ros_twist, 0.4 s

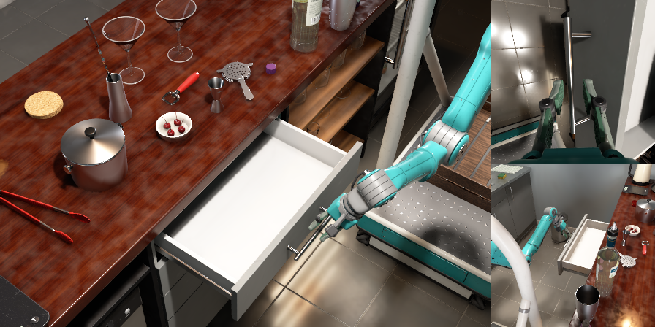R 972 -166 828, 19 -45 -87, 0 -89 46, 28. Camera 1880 252 2187, -54 -39 -75, -59 81 0

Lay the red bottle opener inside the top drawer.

twist: {linear: {x: -0.004, y: -0.029, z: 0.221}, angular: {x: 0.20, y: -0.12, z: 0.04}}
gripper: {position: 0.034}
